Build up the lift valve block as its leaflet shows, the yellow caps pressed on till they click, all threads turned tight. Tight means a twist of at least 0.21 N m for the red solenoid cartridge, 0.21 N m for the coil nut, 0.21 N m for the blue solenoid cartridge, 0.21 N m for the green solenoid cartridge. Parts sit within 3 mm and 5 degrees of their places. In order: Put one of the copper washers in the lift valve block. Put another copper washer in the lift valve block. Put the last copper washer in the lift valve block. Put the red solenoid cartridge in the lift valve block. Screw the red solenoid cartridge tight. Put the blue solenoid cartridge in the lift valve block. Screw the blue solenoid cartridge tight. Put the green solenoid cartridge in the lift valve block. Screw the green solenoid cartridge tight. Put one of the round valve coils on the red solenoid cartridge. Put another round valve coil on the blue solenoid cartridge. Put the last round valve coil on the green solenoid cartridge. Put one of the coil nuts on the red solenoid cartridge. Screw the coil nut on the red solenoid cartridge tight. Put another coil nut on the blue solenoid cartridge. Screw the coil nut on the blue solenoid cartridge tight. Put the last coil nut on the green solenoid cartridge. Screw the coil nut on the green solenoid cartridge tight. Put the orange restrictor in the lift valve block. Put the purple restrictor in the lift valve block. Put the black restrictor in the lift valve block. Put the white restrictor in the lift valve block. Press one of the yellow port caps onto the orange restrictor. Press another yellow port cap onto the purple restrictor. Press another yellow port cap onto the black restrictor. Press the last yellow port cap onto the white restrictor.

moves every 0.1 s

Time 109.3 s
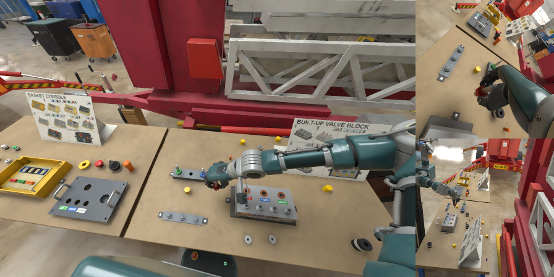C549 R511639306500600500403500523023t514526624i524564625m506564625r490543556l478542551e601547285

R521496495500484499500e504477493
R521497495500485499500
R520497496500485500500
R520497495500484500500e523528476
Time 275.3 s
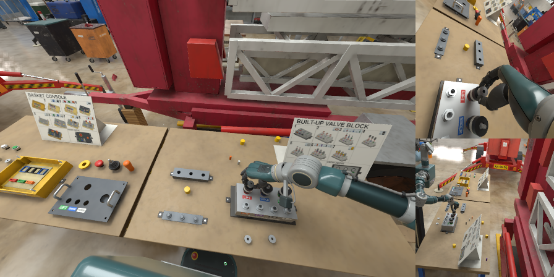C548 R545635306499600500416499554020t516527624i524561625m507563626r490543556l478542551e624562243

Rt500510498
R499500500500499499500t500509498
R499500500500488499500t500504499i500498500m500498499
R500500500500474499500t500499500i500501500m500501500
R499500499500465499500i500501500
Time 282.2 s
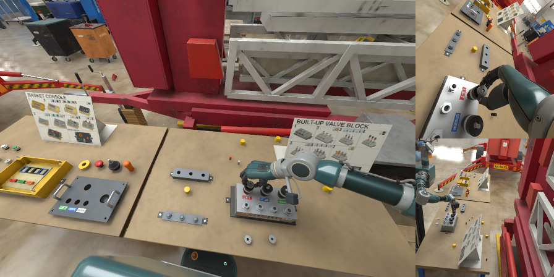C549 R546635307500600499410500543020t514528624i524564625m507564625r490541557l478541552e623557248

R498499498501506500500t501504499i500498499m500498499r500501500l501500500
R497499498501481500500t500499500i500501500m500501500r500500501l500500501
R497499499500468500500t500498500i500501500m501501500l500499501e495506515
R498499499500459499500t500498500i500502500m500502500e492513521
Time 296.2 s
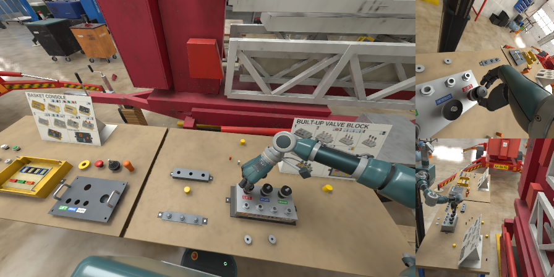C549 R545635306499600500418499442029t513524624i524568625m506567625r490540558l478540552e616564264

R499500499500446498500t500500499m500501500r500500502l501500502
R500500500500446498500t501500500r500500503l501500503e472497540
R500500500501446499500t501501500r500500503e472493536
R500500499501446499500e473489532
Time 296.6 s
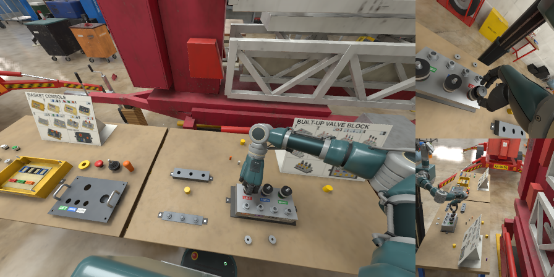C549 R545635306499600500484500401029t514524624i524568625m506568625r490540561l479540555e605563280

R500499499501446498500t501501500m501500500r500500505l500499505
R500499500501445498500t501504500i500496500m501496500
R500500500501447498500l500500503e478489520
R500500500501464498500t500504500i500496500
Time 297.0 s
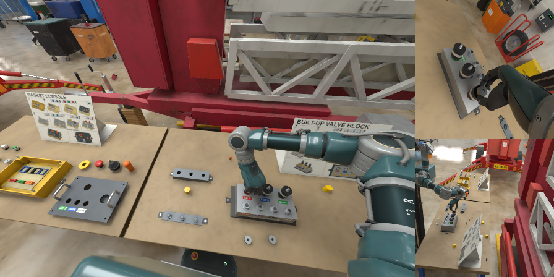C549 R546635306499600500557500418023t515527624i524566625m506565625r490540566l479539560e595559290

R499499500501485498500t500498500i500496500m500496500
Rt500501500i499499500m499500500
R499500499500500500500t501508498i499498499m500498499r500501499l500500499
R499500500t501513497i499495498m500496498r500500497l501500497
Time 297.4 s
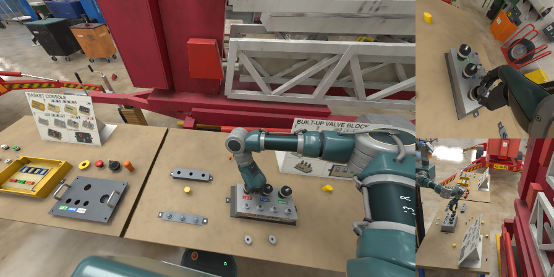C549 R546635306500600500562500422022t515528624i524565625m506564625r490540565l479539559e593558291

Rt501514496i499494498m500494498
Rt501513497i499493499r500500497l501501497
Rm500493498r500500497
R499500499500509500500i499494498r500500497l500500498e503498498
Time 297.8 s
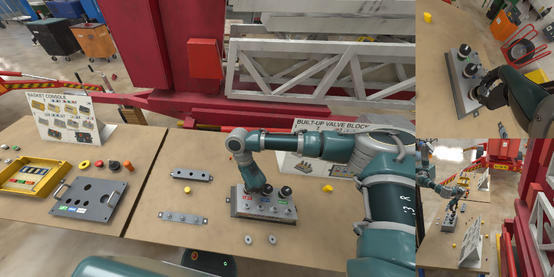C549 R546635306500600500561500421020t515529624i524564625m506564625r490540561l479540555e593558291

R499500499500529500500m500494498r500500497l500500498
R499500499500546500500
R499500499500553501500r500501497l500501498e523507479
R498500498500554501500
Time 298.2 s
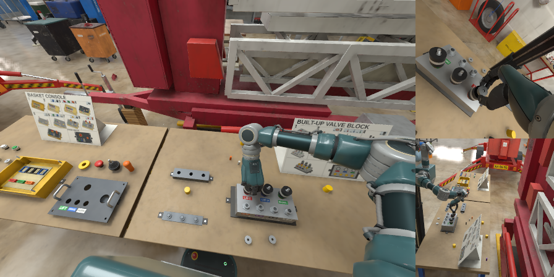C549 R546635306500600500499500400020t514529624i524564625m506564625r490541558l479540553e599560286

R498499498500554500500e526505472
R498500499500554500500r499501499l500501499
R498500499500554501500e529501462
R499499499500553501500
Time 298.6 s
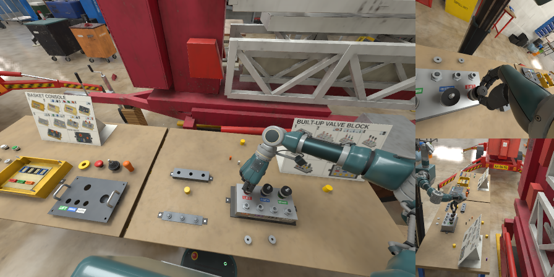C549 R545635306500600499427500432020t514529624i524564625m506563625r490541557l478542552e611561273

R499500499500553501500t503513497r500502499l500500499e526498457
R498500499501554501500
R498500499501554501500e520494457
R498500499500551501500
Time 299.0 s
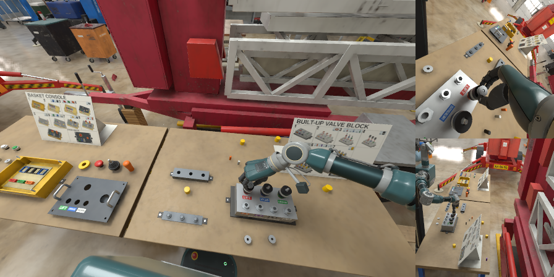C549 R545635307500600499400500504020t514529624i524564625m506563625r490543556l478541551e620560256

R498499499500543501500
R498500499501536500500
R498500499501527500500t502509498i499496499m500496498
R498499499501503500500t500503500i500499500m500499500
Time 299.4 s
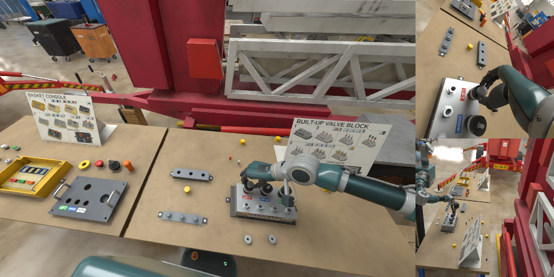C548 R545635307500600500412500548020t514529624i524564625m506564625r490543556l478541551e624558247

R498500499500479500500t500499500i500501500m500501500
R498500499500467500500t500499500i500501500m500501500
R498500498500458500500t499498500i500502500m500502500e492511521
R498499498500451500500t499498500i500503500m500502500
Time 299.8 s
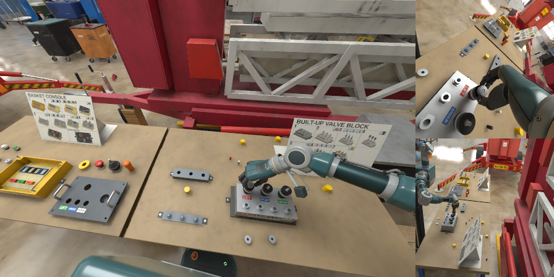C549 R545636306500600500400500497025t515526625i524566625m506566625r490543556l478541551e621560253

R498499499500447500500t499498500i500502500m500502500
R498499500500446499500
R498500499500445499500t500499500m500502500r500498504l500499503e476502543
R499500499500445499500t501499500i500501500r500499503
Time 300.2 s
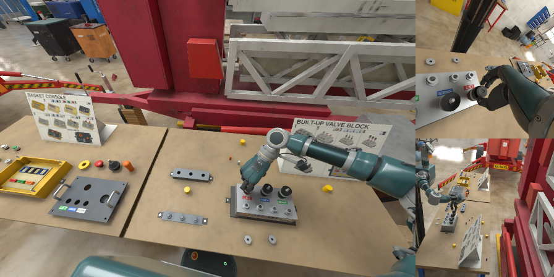C549 R545635306499600500433499426029t514524625i524568625m506568625r490542558l478541552e613563269

R499499499500446498500
R499499499501446498500r500500502l500500502e471495536
R500500499501446498500e472487533
R500500499500446498500t500504500i500499500m500498500r500498507l501499506
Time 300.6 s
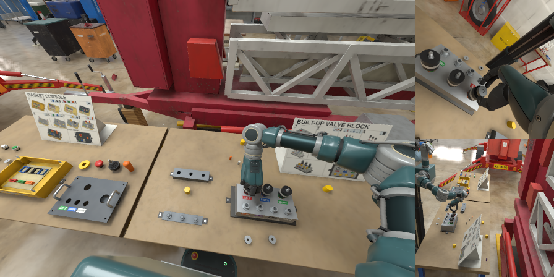C549 R545635306499600500506500400030t515524625i524569625m506569625r490542561l478540555e601561284

R500499499500445498500t500506500i500496500m500495500
R500499500501450499500t500506500e481492517
R500500500501486499500t500500499i500496500m500495500
R499500499500528499500t500500499i500496500m500499500
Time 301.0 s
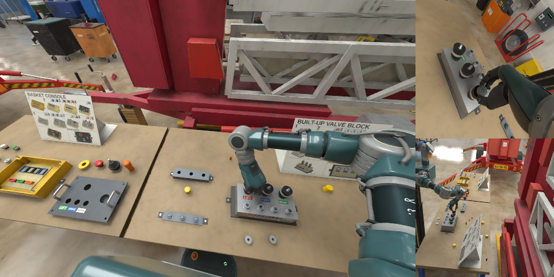C549 R546635306500600500545500411023t515527625i524565625m506564626r490540566l479539560e595558290

R500500499500549500500t500505499i499499500m500499499
R500500500500554500500t501511498i499498499m500497498r500500498l500500498e522507478
R499499499500554500500t502517496i499496498m500494498r500500497l501500497
R498499498500554500500i499494498r500500497e527503469
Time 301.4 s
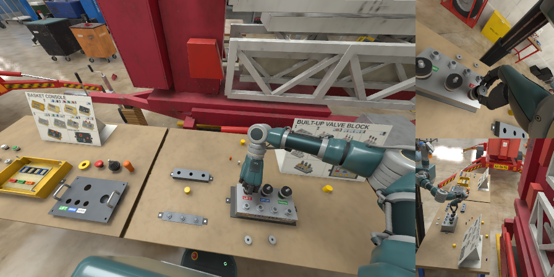C549 R546636306501600500468500405020t514529624i524564625m506563625r490540564l479539558e604562281

R499500498500554501500m500494498r500500497l501501497
R499499498500554501500r500500497e528500461
R499499498500554501500t503515496r500500497l500500498
R498500498500554501500t504515496r500500497l500500498e524496457
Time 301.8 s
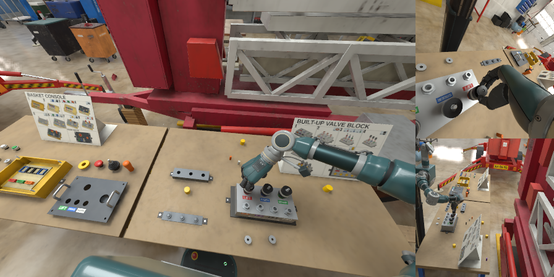C549 R545635306500600499409500458020t514529624i524564625m506563625r490540560l479540555e615562265

R498500498500554501500
R498499498500553500500r500501497l500501498
R498499498501547500500
R498500498501539501500e508494475
